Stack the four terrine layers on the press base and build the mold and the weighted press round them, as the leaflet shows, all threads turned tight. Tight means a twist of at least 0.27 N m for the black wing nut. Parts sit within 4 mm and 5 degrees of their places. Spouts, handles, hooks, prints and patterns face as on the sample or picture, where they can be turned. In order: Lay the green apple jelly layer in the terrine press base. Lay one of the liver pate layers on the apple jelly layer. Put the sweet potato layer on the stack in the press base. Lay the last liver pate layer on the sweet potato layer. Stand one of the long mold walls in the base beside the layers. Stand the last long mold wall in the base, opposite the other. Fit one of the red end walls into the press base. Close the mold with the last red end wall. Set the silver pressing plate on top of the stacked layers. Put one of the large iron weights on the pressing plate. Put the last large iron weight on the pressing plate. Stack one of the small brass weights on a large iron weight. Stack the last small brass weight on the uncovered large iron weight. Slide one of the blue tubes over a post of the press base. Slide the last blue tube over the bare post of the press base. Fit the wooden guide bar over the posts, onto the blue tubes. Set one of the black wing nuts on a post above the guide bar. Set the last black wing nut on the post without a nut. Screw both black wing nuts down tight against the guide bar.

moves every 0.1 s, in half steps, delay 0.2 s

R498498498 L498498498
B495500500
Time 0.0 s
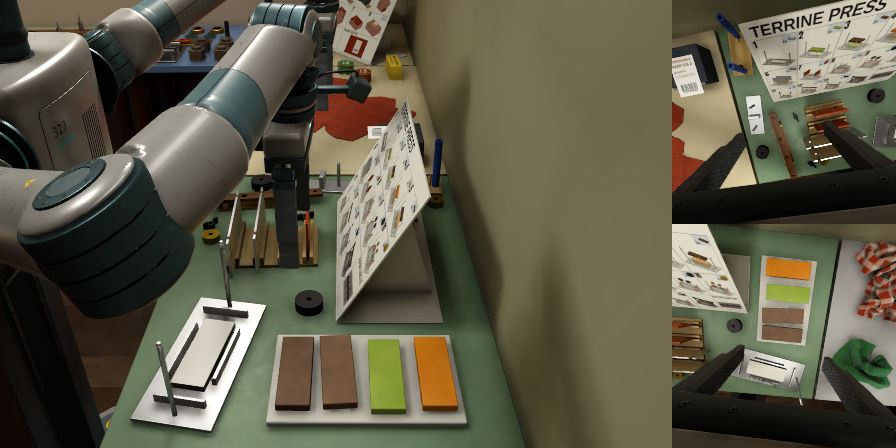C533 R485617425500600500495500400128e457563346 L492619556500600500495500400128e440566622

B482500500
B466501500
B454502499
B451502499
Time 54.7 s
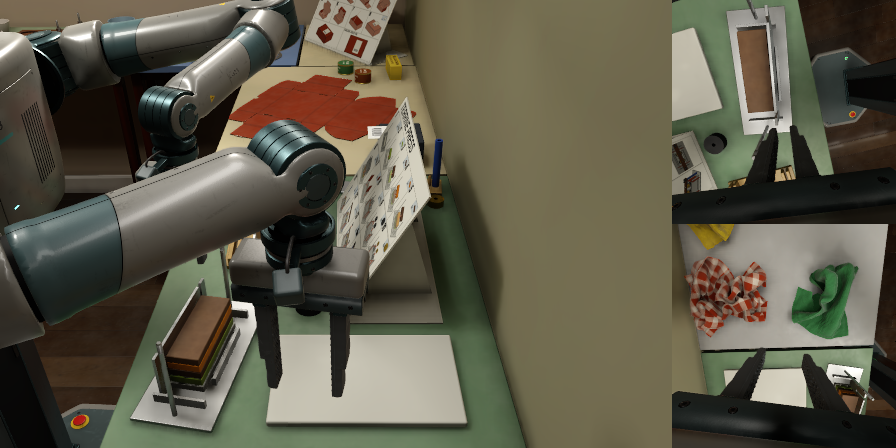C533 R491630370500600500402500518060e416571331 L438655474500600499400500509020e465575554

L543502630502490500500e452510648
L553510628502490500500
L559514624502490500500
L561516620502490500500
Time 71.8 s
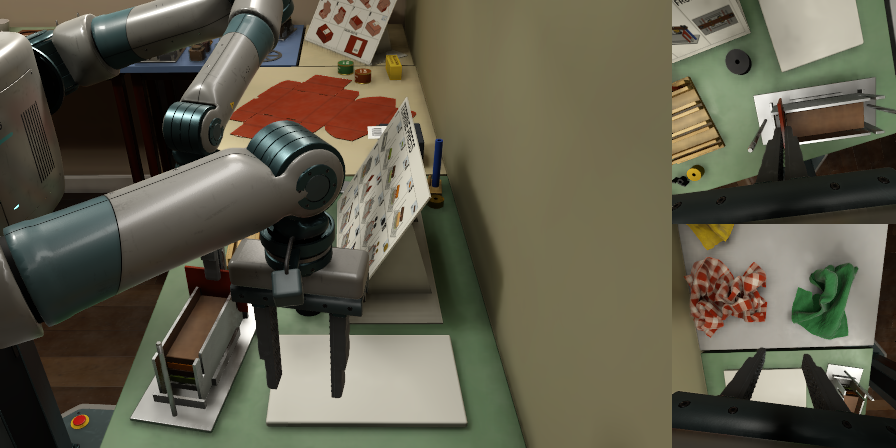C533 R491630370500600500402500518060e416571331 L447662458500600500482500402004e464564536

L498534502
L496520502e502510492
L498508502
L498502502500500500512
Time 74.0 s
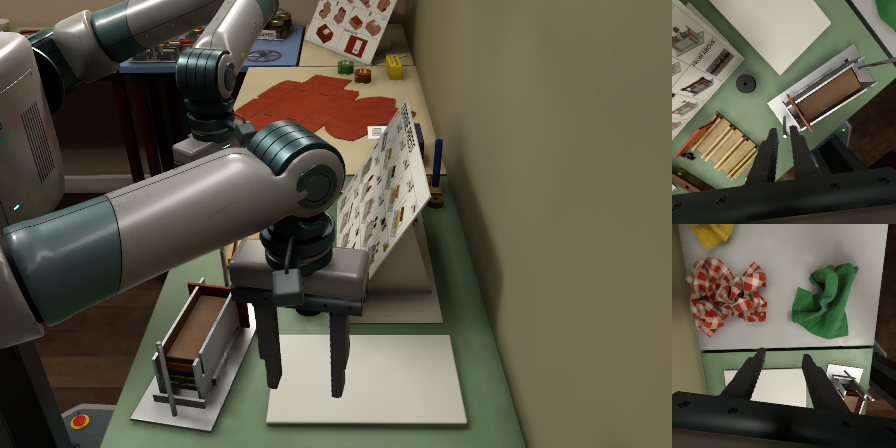C533 R491630370500600500402500518060e416571331 L455644472500600500433500426020e460558553

L552530598500546500500
L554530598502546500500e482536591
L554530598502546498500
L554528596502546498500
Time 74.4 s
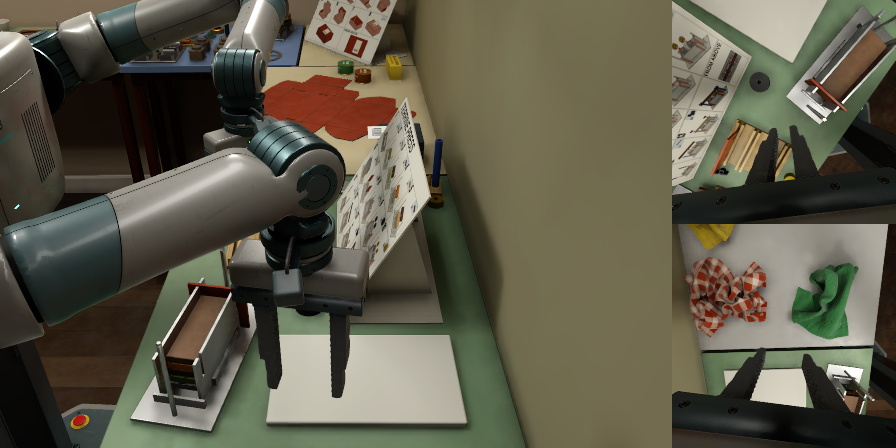C533 R491630370500600500402500518060e416571331 L465649488499600500415499447020e458566570

L552528598500546500500
L552528598500546500500
L554528598500544500500
L552528596500544498500e471530561
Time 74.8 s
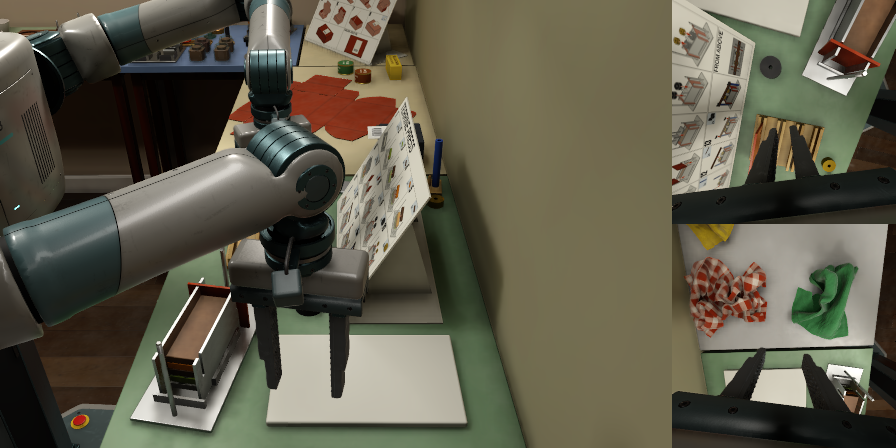C533 R491630370500600500402500518060e416572331 L474654505499600500404499471020e454572585

L548528588500542498500e472524553
L535530565500532498500
L520532541502520500500
L509524518
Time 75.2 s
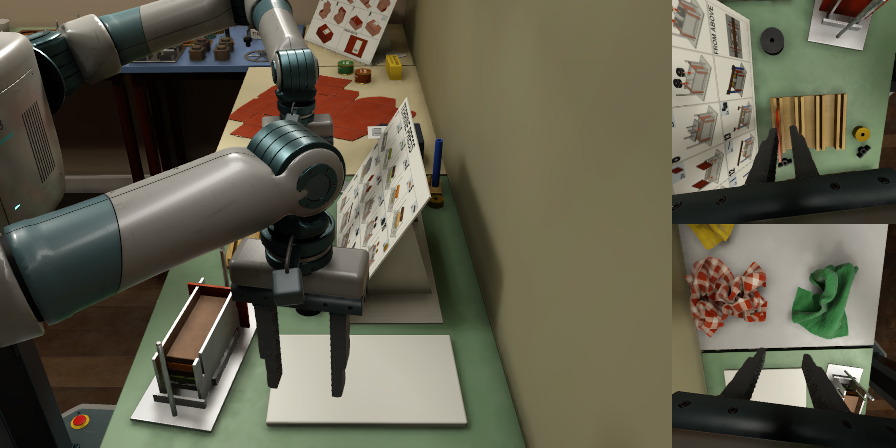C533 R491629370500600500402500518060e416571331 L482660518499600499400499494020e448577595

hold
L498502502500500498500
hold
hold
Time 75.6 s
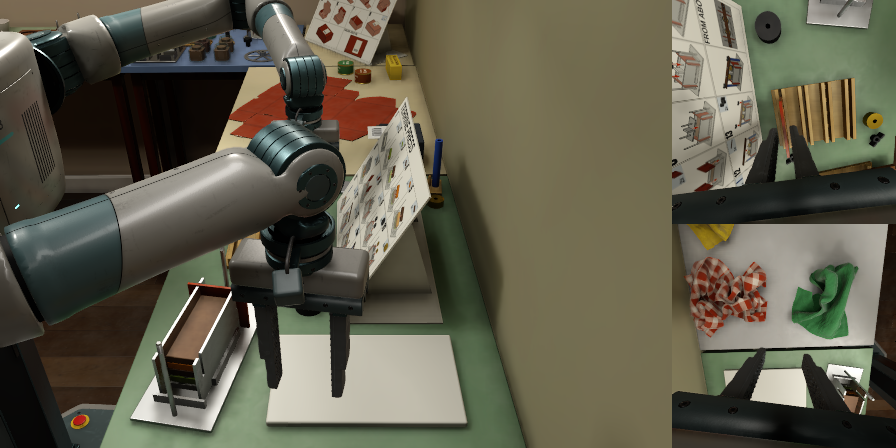C533 R491630370500600500402500518060e416571331 L483662520499600500400500496020e448579596

L498520502
L496538500
L496542500
L496526502
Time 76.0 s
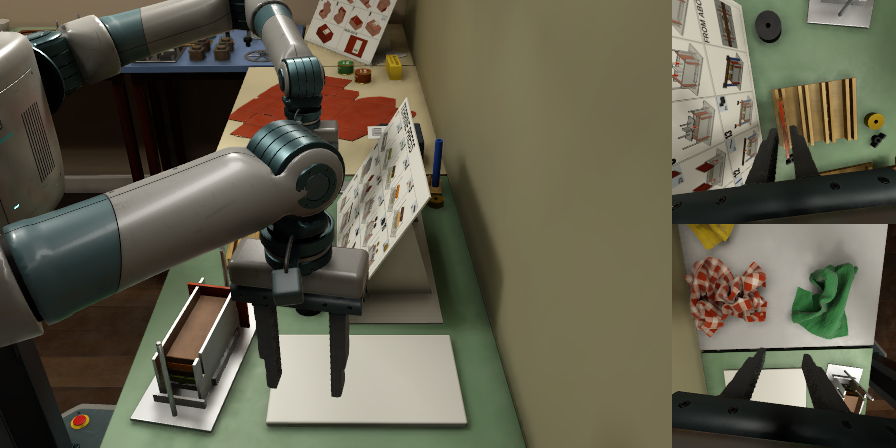C533 R491629370500600500402500518060e416571331 L483665520500600500400500496020e448580596

L498510502
hold
hold
L498500500500500500480
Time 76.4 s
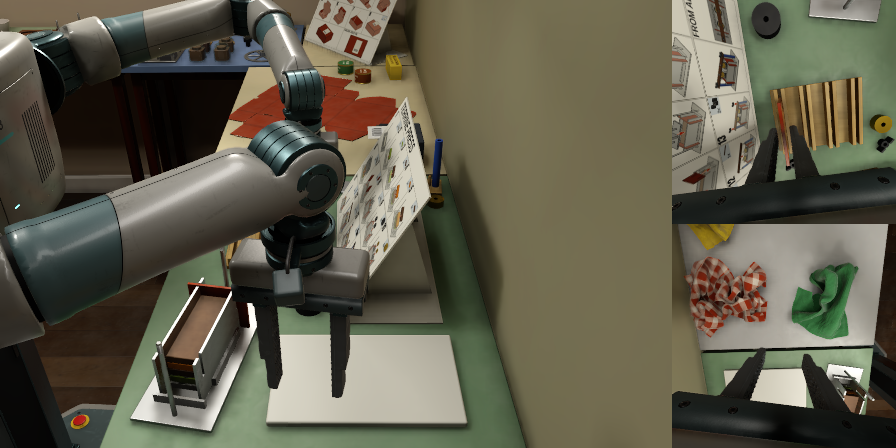C533 R491630370500600500402500518060e416571331 L483668520500600500400500496020e449582596

hold
hold
L498498502
hold
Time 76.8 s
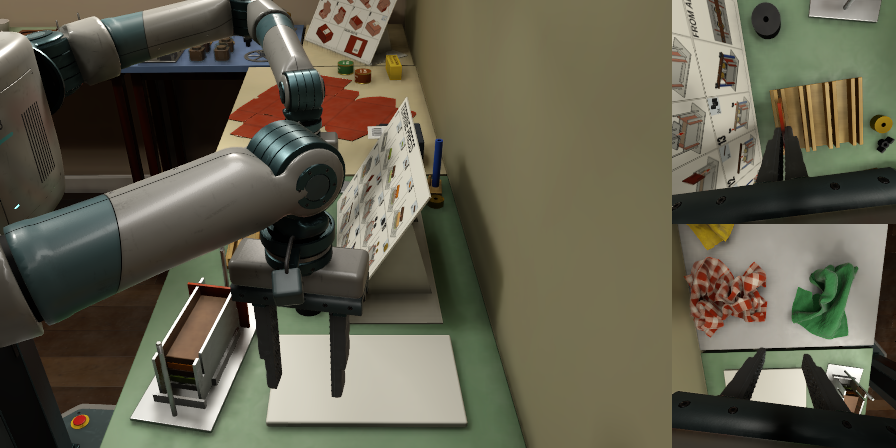C533 R491630370500600500402500518060e416571331 L483668520500600500400500496004e449583596

hold
L498476502
L496454496
L493434476500492498500
L486430453500482500500e516458463
L481436419500470500500e531456437
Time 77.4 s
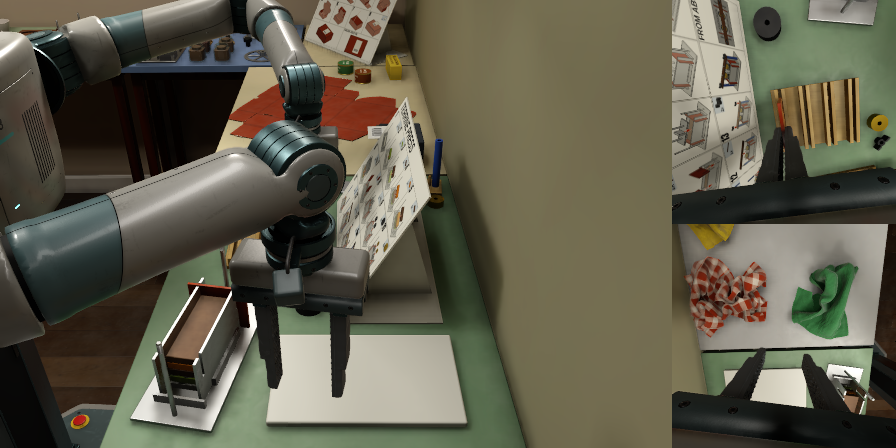C533 R491630370500600500402500518060e416571331 L482663519500600500400500495004e448580596

L474448393500462500500e542460412
L471456377500456500500e546462398
L469460371500454500500
L469460373498454500500
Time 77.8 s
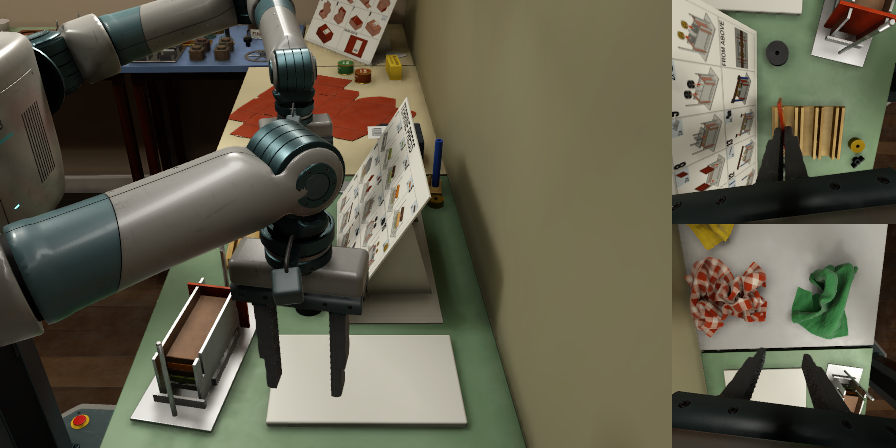C533 R491630370500600500402500518060e416571331 L478652500500600501404500471004e454572583

L467460373498454500500
L463462375498454500500e527468381
L459466376500452500500e521466379
L453472378500452500500e515468379
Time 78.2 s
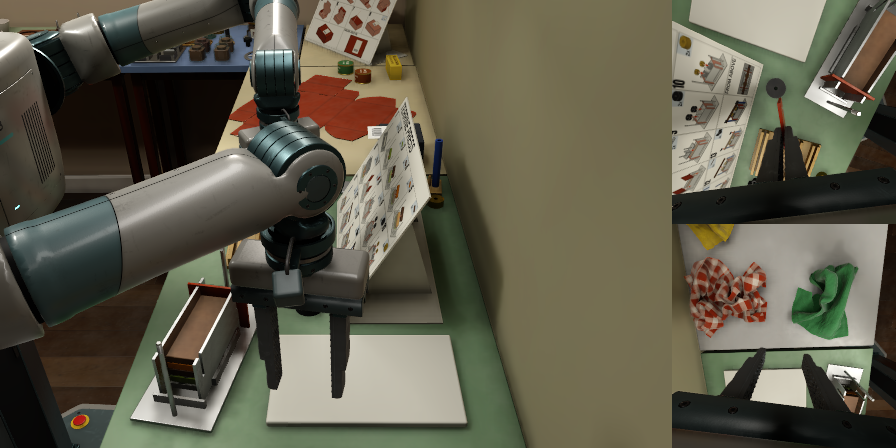C533 R491630370500600500402500518060e416572331 L474647481500600500414500449004e460566563

L449476378498452498500e509472380
L441480380498454498500e503474382
L435484383498454500500e497476380
L429488385498454500500
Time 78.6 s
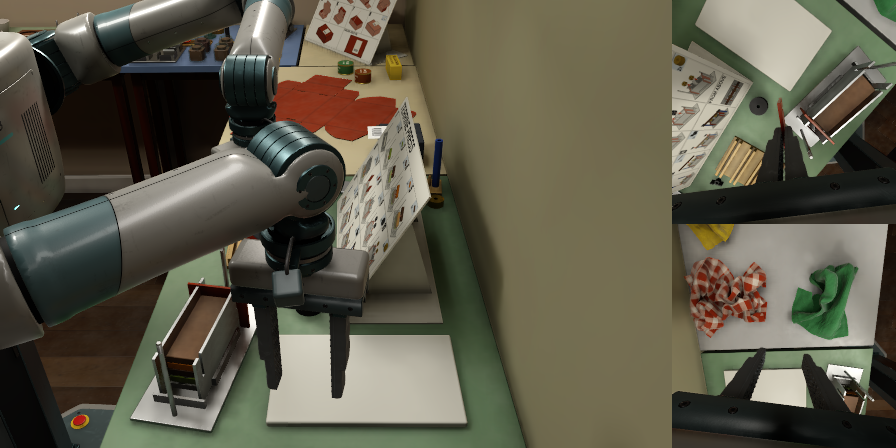C533 R491630370500600500402500518060e416571331 L464642456500600501434501425004e462560542

L425492387498454500500
L423494387498454500500
L423494389500454500500
L425494389500454500500e467484379
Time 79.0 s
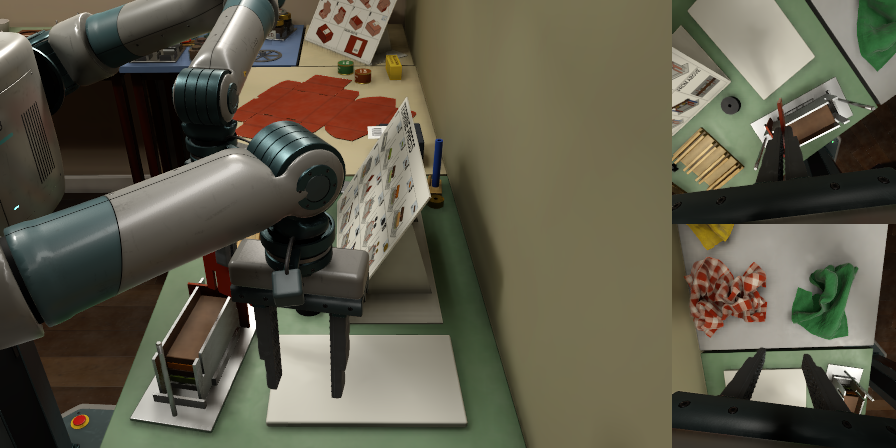C533 R491630370500600500402500518060e416571331 L452641436500600500457500410004e460556522

L428496395498456500500
L445508422498468500500
L464518453498480500500
hold
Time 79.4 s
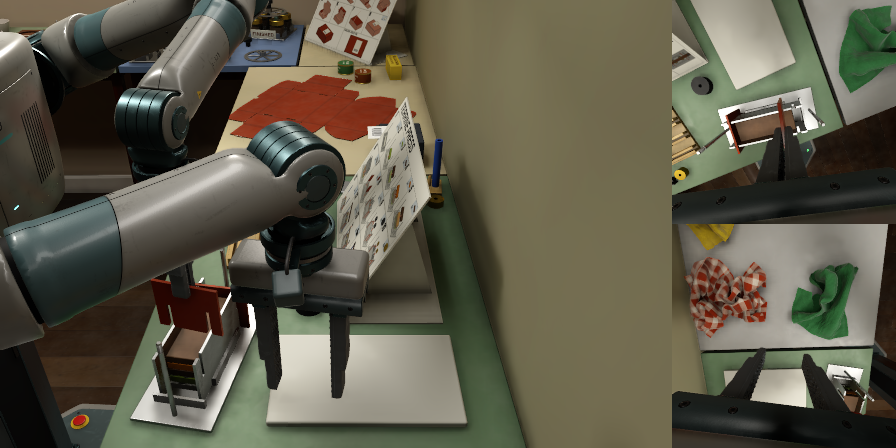C533 R491630370500600500402500518060e416571331 L441641421500600501478501402004e454553502

hold
L498500502
hold
hold
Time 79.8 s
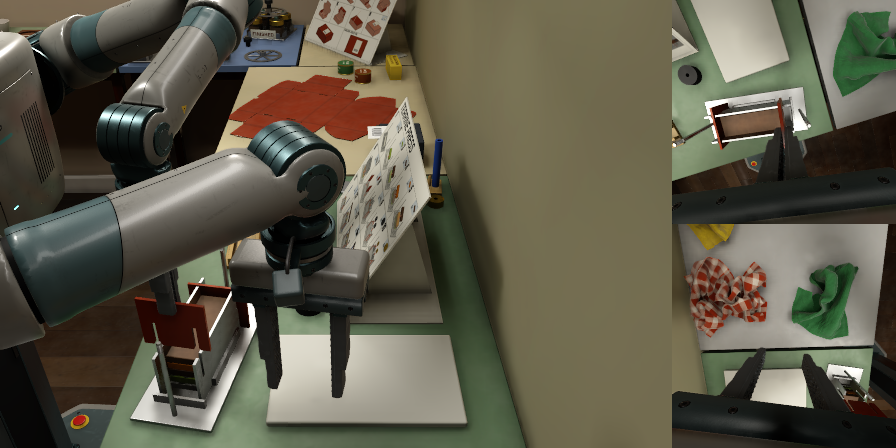C533 R492630370500600500402500518060e416571331 L440644418499600500482500402004e454555500

hold
hold
L498502502
L498506502500498498500
L496518502
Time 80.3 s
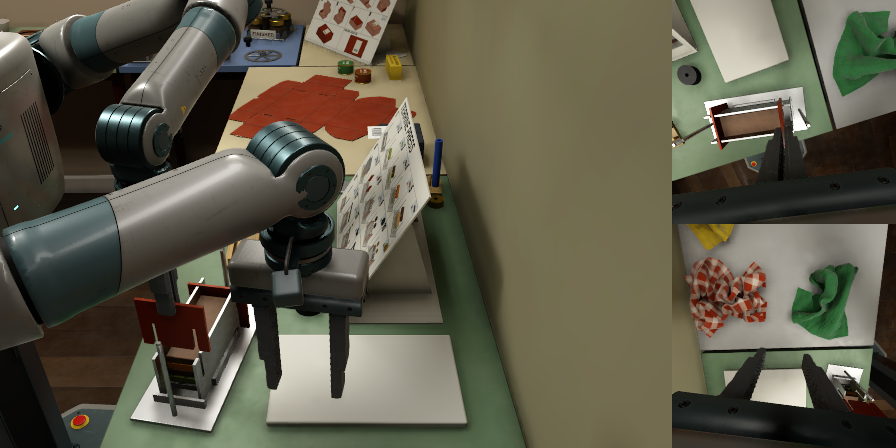C533 R491630370500600500402500518060e416571331 L440644418500600500482500402004e454555499

L496524502
L498520502500500500500
L498510502
hold
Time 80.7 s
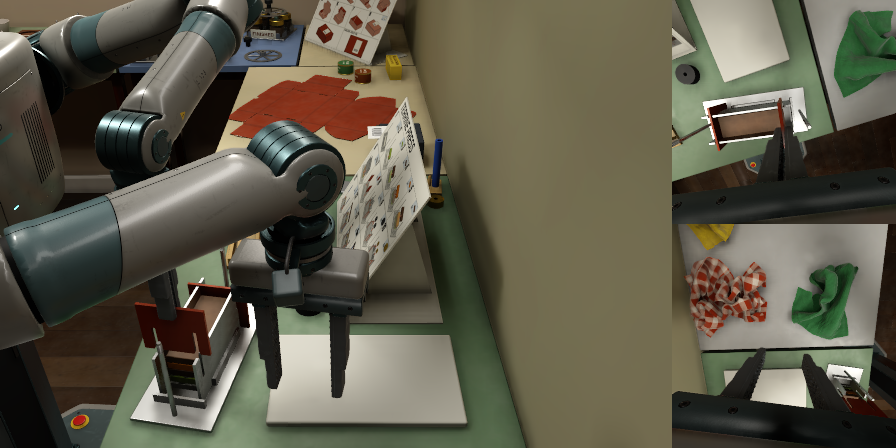C533 R491630370500600500402500518060e416571331 L439647418500600500483500402004e454557498

hold
hold
hold
L498514502
L498532504
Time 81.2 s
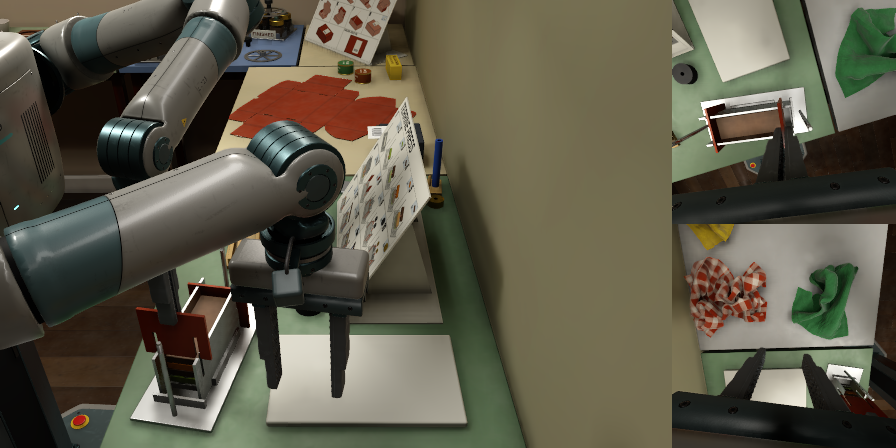C533 R491630370500600500402500518060e416571331 L439648418500600500482500402004e454557498

L498546504
L498544502e506526490
L498538502e504522490
L496528502e502516492
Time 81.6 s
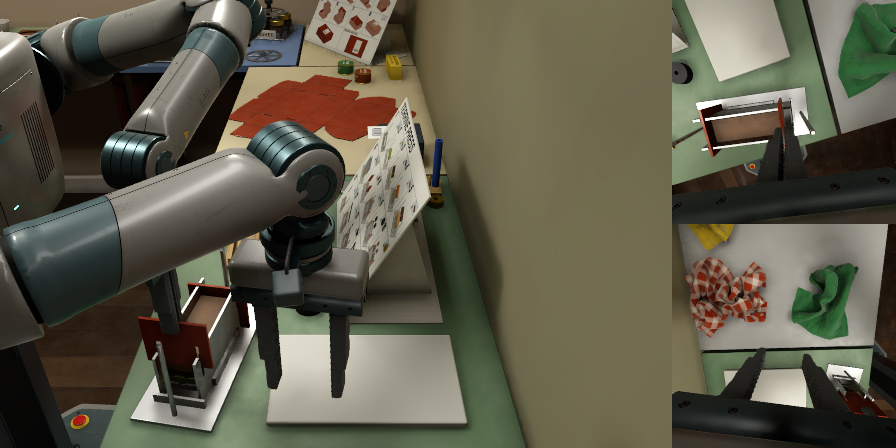C533 R491630370500600500402500518060e416571331 L440655418500600500483500402004e455561497

L498516502
L498506502
hold
L498498502
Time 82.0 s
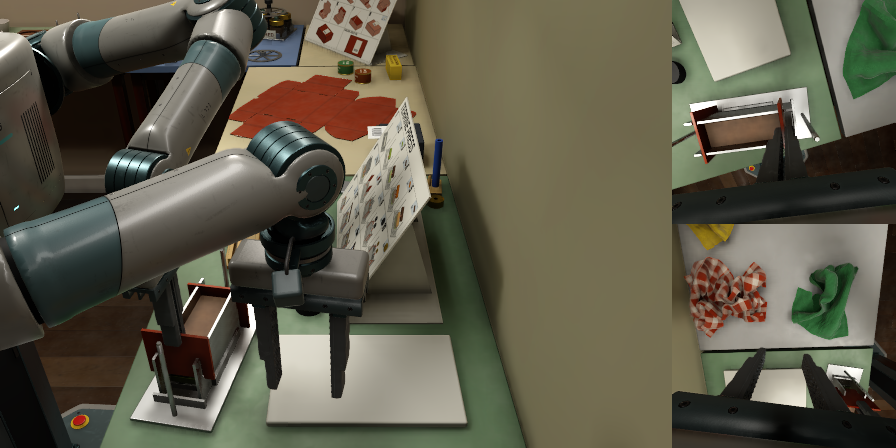C533 R491630370500600500402500518060e416571331 L440659418500600500482500402004e455562496

hold
L498500502
L498514502
L498530502
L498542502
L498544502
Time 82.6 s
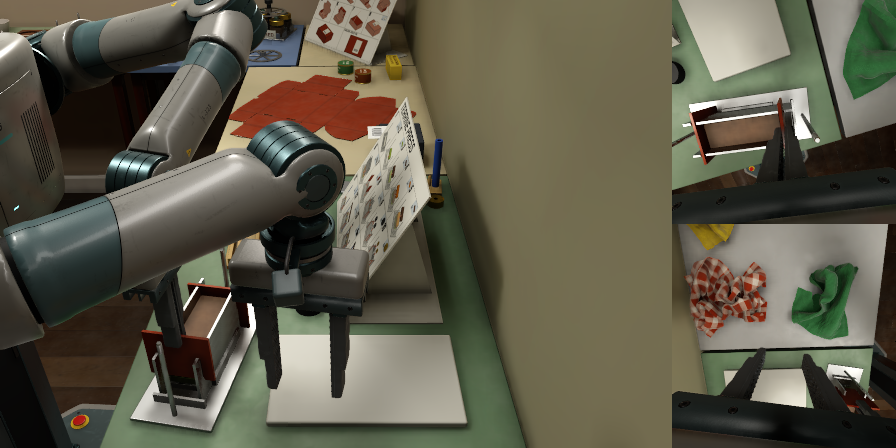C533 R491630370500600500402500518060e416571331 L440661418500600500482500402004e456564496

L498534502
L498520502
hold
L498502502500500500512
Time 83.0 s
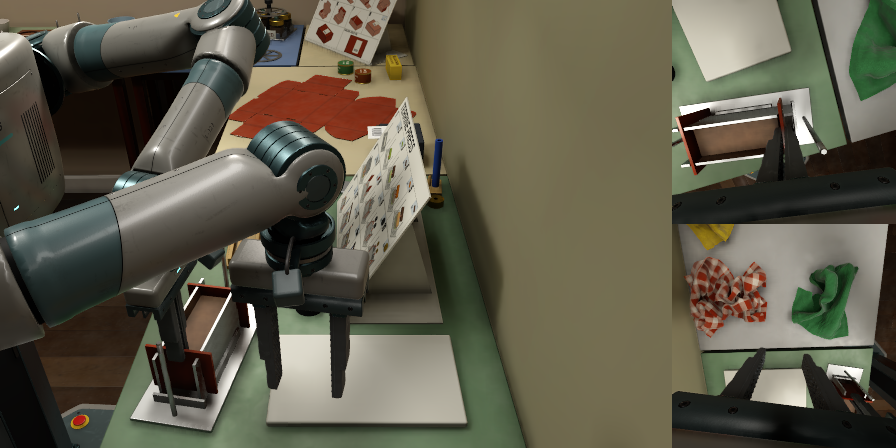C533 R491630370500600500402500518060e416571331 L440668418500600500482500402004e456568495

hold
hold
hold
hold
